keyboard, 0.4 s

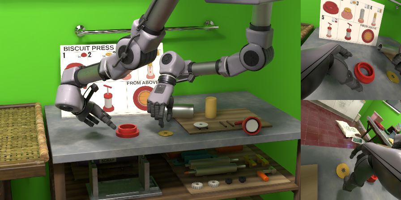R 44 548 1680, 1 100 0, -44 0 -90, 37, tips 15 11 115, 24 82 117, 5 43 75, -11 40 66, -27 37 60. L -148 539 1667, 71 68 20, 30 -4 -95, 94, tips 15 9 124, 25 -98 127, 5 -102 125, -11 -40 66, -27 -38 60. Base. Camera 1349, 0 27 96, 100 1 0

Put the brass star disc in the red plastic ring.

R> f17 w1
